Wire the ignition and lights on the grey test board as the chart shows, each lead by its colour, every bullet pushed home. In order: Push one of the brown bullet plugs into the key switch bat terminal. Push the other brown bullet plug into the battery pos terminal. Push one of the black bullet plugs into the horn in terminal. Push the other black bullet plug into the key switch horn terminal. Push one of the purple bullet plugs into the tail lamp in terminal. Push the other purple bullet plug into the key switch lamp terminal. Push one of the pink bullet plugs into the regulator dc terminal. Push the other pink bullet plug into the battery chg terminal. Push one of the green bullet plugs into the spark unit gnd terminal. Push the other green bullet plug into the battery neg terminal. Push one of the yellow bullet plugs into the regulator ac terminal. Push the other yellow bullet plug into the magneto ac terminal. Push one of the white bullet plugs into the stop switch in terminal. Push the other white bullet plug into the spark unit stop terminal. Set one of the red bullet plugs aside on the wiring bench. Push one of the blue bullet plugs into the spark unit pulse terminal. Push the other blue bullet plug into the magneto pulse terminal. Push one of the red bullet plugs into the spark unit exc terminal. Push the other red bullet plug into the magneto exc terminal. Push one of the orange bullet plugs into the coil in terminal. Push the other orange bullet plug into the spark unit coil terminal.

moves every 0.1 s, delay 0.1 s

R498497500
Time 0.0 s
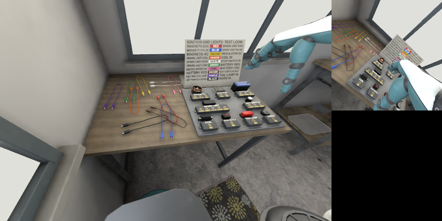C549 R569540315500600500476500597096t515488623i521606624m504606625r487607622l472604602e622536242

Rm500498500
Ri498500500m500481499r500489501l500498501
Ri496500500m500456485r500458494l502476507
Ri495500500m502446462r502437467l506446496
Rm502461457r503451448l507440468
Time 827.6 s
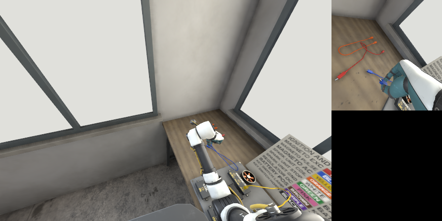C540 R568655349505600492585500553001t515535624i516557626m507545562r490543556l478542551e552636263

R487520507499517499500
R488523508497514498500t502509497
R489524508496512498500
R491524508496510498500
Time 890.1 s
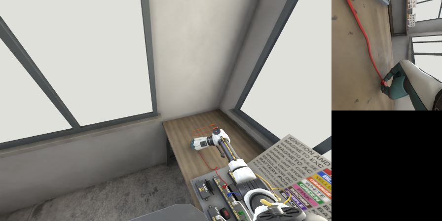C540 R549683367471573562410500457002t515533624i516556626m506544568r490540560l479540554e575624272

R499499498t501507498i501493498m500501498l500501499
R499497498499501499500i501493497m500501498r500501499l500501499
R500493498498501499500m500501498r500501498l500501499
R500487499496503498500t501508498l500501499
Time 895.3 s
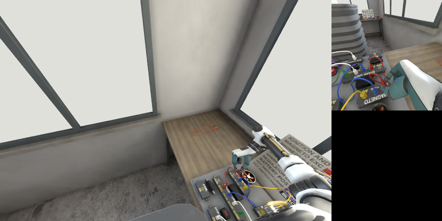C540 R598665313481579442405500531002t515534624i516556625m507545563r490543556l478541551e603599265

R498506495502501499500
R498504495
hold
hold
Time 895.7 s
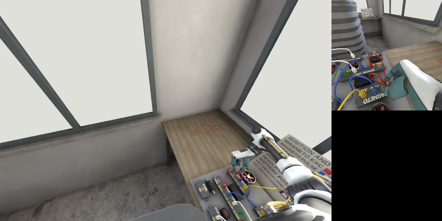C540 R597668313481580443405500531002t515534624i516556625m507545563r490543556l478541551e603601264

hold
R498495497
R497491497500500500500
R496485498
R496479498499499499500
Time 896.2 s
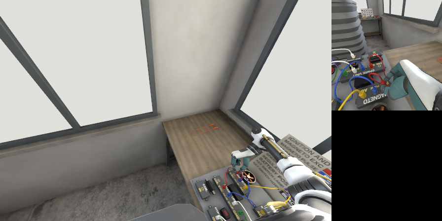C540 R597667313481580443405500531002t515534624i516556625m507545563r490543556l478541551e603601264

R494473499499498499500
R493469500499498500500
R490469500499498500500
R487471498500498500500
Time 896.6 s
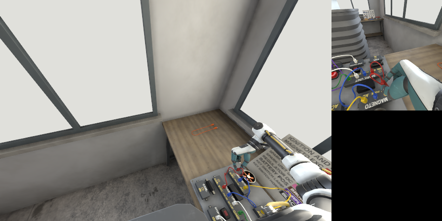C540 R595658314482578441404500529002t515534624i516556625m507545563r490543556l478541551e606595264

R483478496
R482485494
R481494493
R483502491501502501500
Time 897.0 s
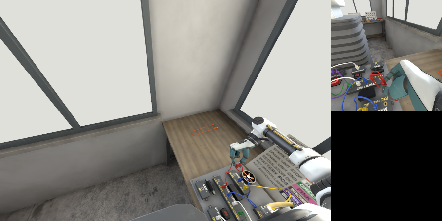C540 R589649314483578440404500527002t515534624i516556625m507545563r490543556l478541551e610588262

R487509491501503501500
R493514491501504500500
R497518491501505500500
R500521490500506500500
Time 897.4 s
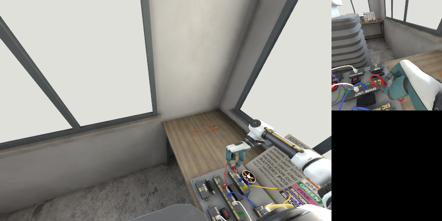C540 R584652313481578441404499530002t515534624i516556625m507545563r490543556l478541551e611587260

R503521491500508500500
R504520492499509499500
R506518493499510500500
R508516494499511500500
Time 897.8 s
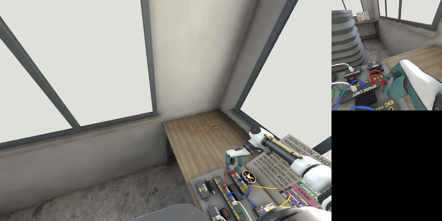C540 R585661310475577442408499539002t515534624i516556625m507545563r490543556l478541551e610590258

R511512496500511500500
R512508498501511500500
R513504500501509499500
R514502500502508498500
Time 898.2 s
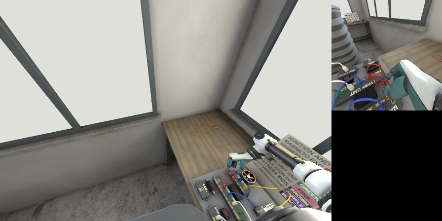C540 R589667310466576445414499552002t515534624i516556625m507545563r490543556l478541551e610592256

R514500500503506498500
R514499500503505498500
R512498500502504498500
R509498500502503498500
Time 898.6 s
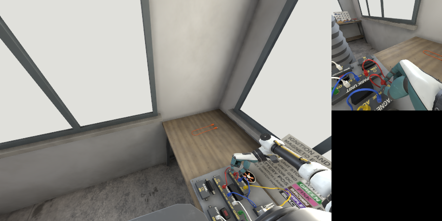C540 R594668312463578450420500559002t515534624i516556625m507545563r490543556l478541551e611590256

R506498499502502498500
R503497498502502499500
R501497497
hold
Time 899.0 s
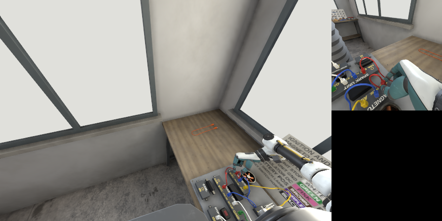C540 R597668313462580453422500562002t515534624i516556625m507545563r490543556l478541551e611589256

hold
hold
hold
hold
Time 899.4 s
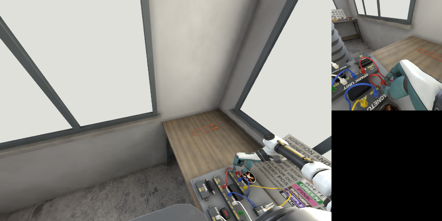C540 R598668313462580453422500562002t515534624i516556625m507545563r490543556l478541551e611589256

hold
hold
hold
hold
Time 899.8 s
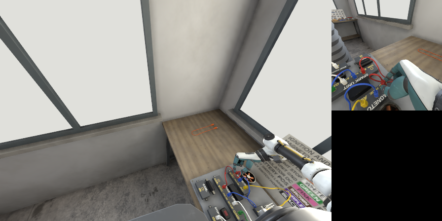C540 R598668313462580453422500562002t515534624i516556625m507545563r490543556l478541551e611589256

R497500497i501494498
R496502497
R495504498i501495498
R496504497t500507498m500500501l501500501
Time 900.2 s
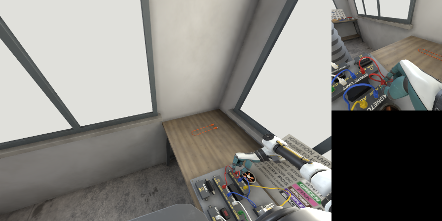C540 R597669313462580453422500562002t515534624i516557625m507545563r490543556l478541551e611590256

R497503497t500506498r500500501
R499501497
R499500497t501505499
Rm500499501
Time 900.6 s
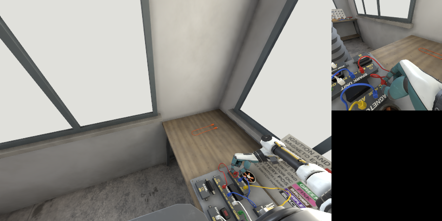C540 R596671314462580453422500562002t515534623i516557625m507545564r490543557l479541552e610592257

R499498496
hold
hold
R500498497t501508498i501493498
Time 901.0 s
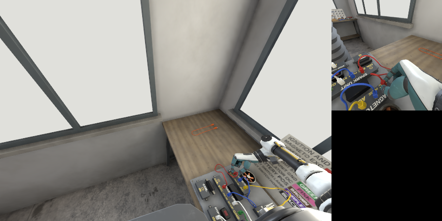C540 R596671314462580453422500562002t515534624i516557625m507544565r490543557l479541552e610593257

R501499497501500500500t501509498i501492498m500501499r500500499
R501500497m500501498l500500499
R501500497501500501500t500508497i501491497
R501500498t500509497i502490496
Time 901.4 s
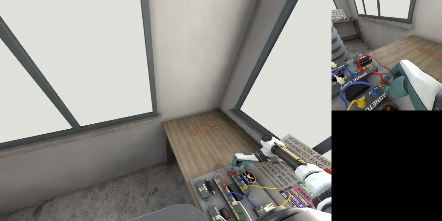C540 R597671314462579453422499562001t516535624i516557626m507545563r490543557l478541551e609594257

R501500498t500511496i502487495
R500500497t500514495i502486495
Rt500516494i502485494r499501499
Rt500517494i503482493
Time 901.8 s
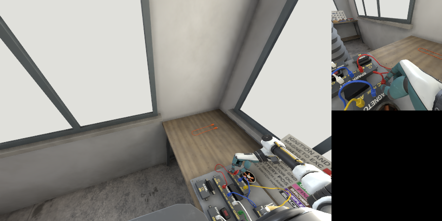C540 R598672314461579453422498562001t516535623i516557625m507545563r490543556l478541551e608595258

Rt501519493i504480492
hold
R500500496t502525489i505474487
R501501495t502527488i503473486
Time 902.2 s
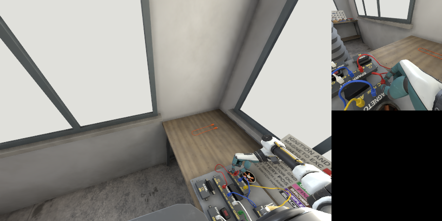C540 R598672314461579453422498562000t516535624i519556626m507545563r490543556l478542551e608596258

R501502494
R501504494i505472486
hold
R500503495
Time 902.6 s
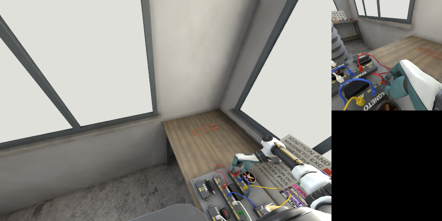C540 R599673314460579453422498562000t515536623i516556625m507545563r490543556l478542551e608596259

hold
hold
R500503494t504533483i507467481
Rt504534483i507466480
R500504494t504534482i507465479
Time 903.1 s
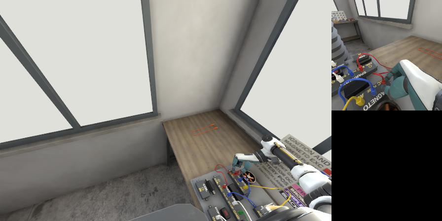C540 R599673314460579453422497562000t515536623i516556625m507545563r490543556l478542551e607597259

R499504494
R499505494
hold
hold
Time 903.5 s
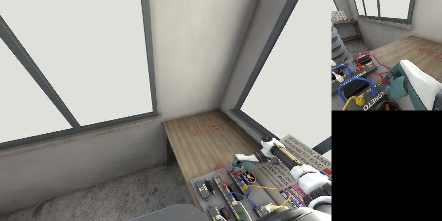C540 R599673314460579453422497562000t515536623i517556625m507545563r490543556l478542551e607597259

hold
hold
R499500494t504529486i505469483
R499498495t504526488i505472485
R499497495t503524490i504474487
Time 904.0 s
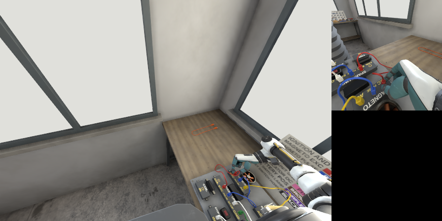C540 R598674314460579453422498562000t515536623i517556625m507545563r490543556l478542551e607597259

R499496495t504522491i504476489
Rt504521491i504477489
Rt504520492i504478490
hold
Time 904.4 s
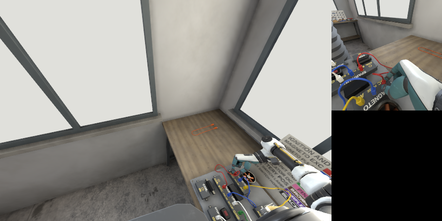C540 R598673314461579453422498562000t514536623i516557625m507545563r490543556l478542551e607596258

Rt504519493i504478491
Ri504479491
Rt502510497i502489496
Rt500500499i500499500
Rt500498500i500502500
Rt500496500i499504500
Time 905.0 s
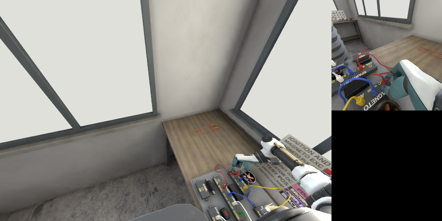C540 R598673314461579453422498562002t514535623i516558626m507545563r490543556l478542551e608596258

Rt500492500i499508499m500500502r500499502l500499501
Rt501494501i499508499m500501504r501496503l501497503
Ri500505500m500499504r500499505l501498505
Ri500501500m500498507r500499503
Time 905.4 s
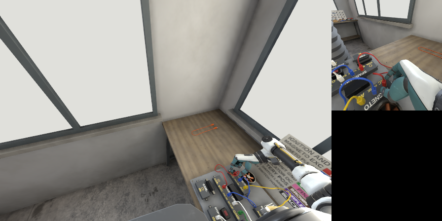C540 R598673313461579453422498562013t514528624i515567625m507545566r490540558l478539553e608596258

R499497497r500500502l500500502
R499495498m499501504r500501504l500500502
R500492499m499500502r500501504
R501488501501500499500m500500502l501500502
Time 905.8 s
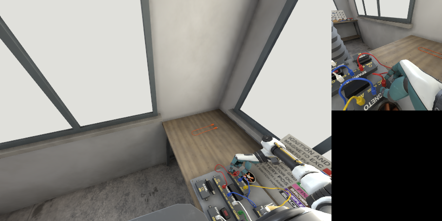C540 R598672314461579453422498562013t515527624i515567625m506544572r490541563l478539557e608596258

R501483506501500498500m500500502r500499501l501500502
R500477511502499497500r500499501
R497472517503498496500l500500501
R494467522504496494500
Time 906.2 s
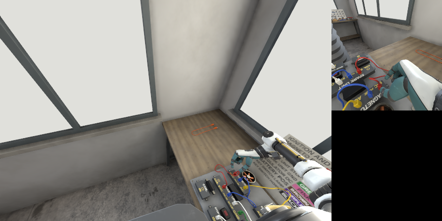C540 R599666318463580453421499561013t515527624i515567625m506544574r490541565l479539559e609593259

R491467527505495492500r500500501
R488467533508495490500
R485472538512495490500
R483475543517496489500
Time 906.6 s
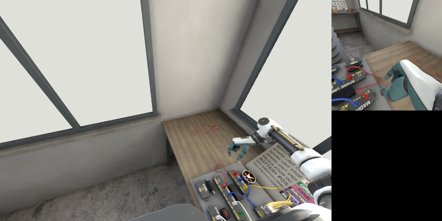C540 R596654331475587458417504556013t515527624i515567625m506544574r490541566l479539559e609589263

R482481547519497488500
R481487550522500487500
R479496551522503487500
R479504551521507488500
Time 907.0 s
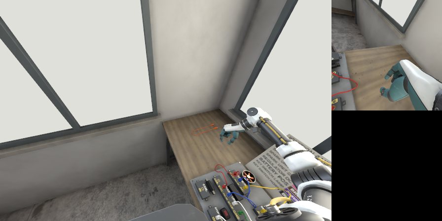C540 R590648352492598481416503554013t515527624i515567625m506544574r490541566l479539559e605594269

R479511550519511488500
R481519548518514487500
R487523545518515485500
R495525543518514484500
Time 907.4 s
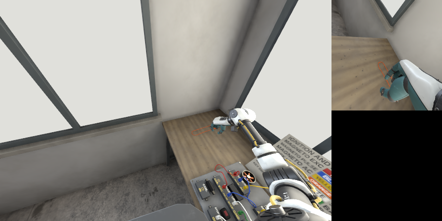C540 R584653374508600506425502567013t515527624i515567625m506544574r490541566l479539559e593606275

R502524540518511483500
R508523537518509481500
R511521532516507481500
R511518526514505483500
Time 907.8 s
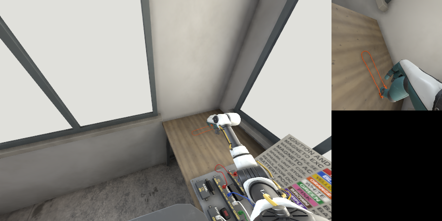C540 R587661392532591526437501577013t515527624i515567625m506544574r490541566l479539559e577617281

R509514518511503487500
R506510511507502491500
R503507504504501494500
R500503500502501497500
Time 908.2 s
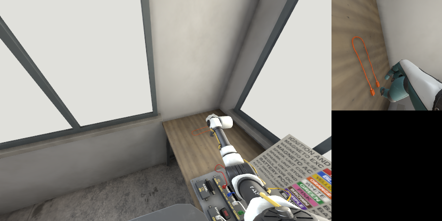C540 R591665401547581534440500580013t515527624i515567625m506544574r490541566l479539559e567619285

hold
hold
hold
B502501499
B508503495
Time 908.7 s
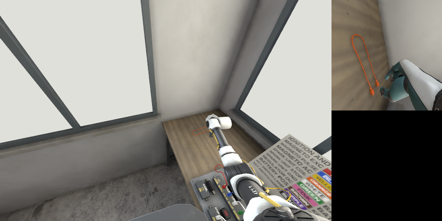C540 R592665401548580535441500581013t515527624i515567625m506544574r490541566l479539559e566620286

B517506489
B526509483
B534512478
B540514475
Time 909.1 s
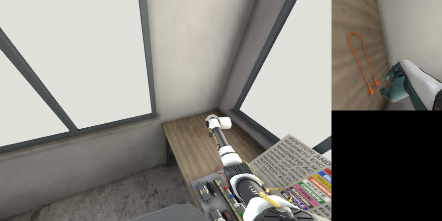C540 R592666401548580535441500581013t515527624i515567625m506544574r490541566l479539559e566620286

B543516472
B545516471
B545516471
B543515472
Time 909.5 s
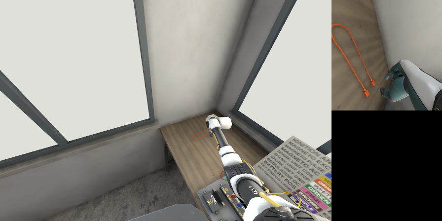C540 R593666400549580535441501581013t515527624i515567625m506544574r490541566l479539559e569620285

B539514474
R506500496 B533511479
B526509483
B517506489
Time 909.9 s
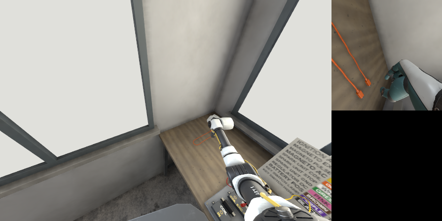C540 R596666400548580535441501580013t515527624i515567625m506544574r490541566l479539559e573619284

R499497496 B508503495
hold
hold
hold
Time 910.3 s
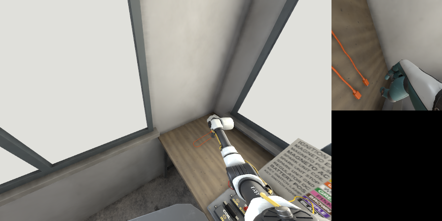C540 R596666399548580535441500580013t515527624i515567625m506544574r490541566l479539559e573619283

hold
hold
hold
hold
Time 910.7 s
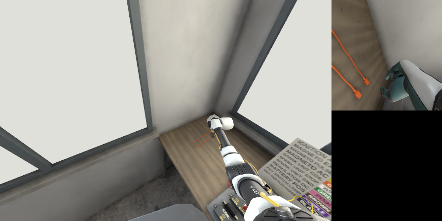C540 R596666400548580535441501580013t515527624i515567625m506544574r490541566l479539559e571619284

hold
hold
R499505496501501499500
R498512496502503497500
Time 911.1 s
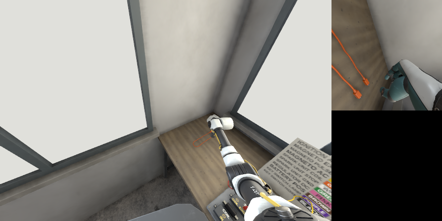C540 R596666400548580535441500581013t515527624i515567625m506544574r490541566l479539559e572619284

R498524494503505495500
R498529494505507494500
R498530493504506494500
R498523495503504496500
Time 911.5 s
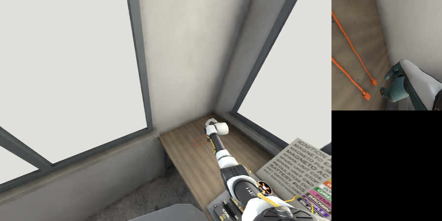C540 R596676399556575535447500585013t515527624i515567625m506544574r490541566l479539559e567622284

R500514497
R501510497
R501506497
R500503496
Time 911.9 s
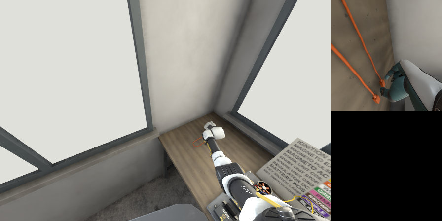C540 R596682399558573535449500586013t515527624i515567625m506544574r490541566l479539559e562622286

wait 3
R499497496
hold
R499496497i500499500
hold
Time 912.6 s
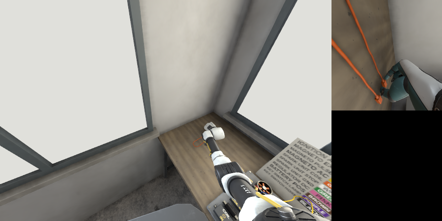C540 R596683399558573535449500586013t515527624i515567625m506544574r490541566l479539559e562621287

hold
hold
Rt500505500i500495500
hold
Ri500495500
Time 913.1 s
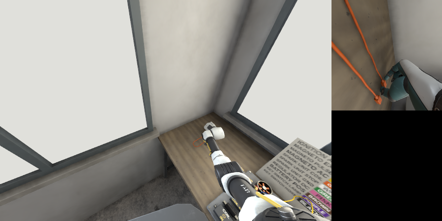C540 R596683399558573535449500586009t515530624i515564625m506544574r490541566l479539559e562621287

Rt500504500i500495500
Rt500504500i501495500
Rt500504500i501495500
Rt500501500i500498500
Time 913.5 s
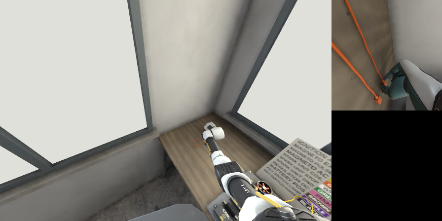C540 R596683399558573535448500586002t515534624i516559626m506544574r490541566l479539559e562621287

Rt501506498i501493498m500500499r500500499l500500499
Rt501511496i502488495m500500497r500500497l501500497
Rt501514495i502486494
Rm500500497r500500497l501501497
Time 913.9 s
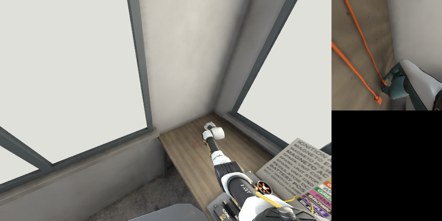C540 R596683399558573535448500586001t515535624i516557625m506544572r490541564l479539557e562621287

Rt501515495i502487495m500500497r500500497
Rt502514495m500500497r500500497l500500498
Rm500500497r500500497l500500498
hold
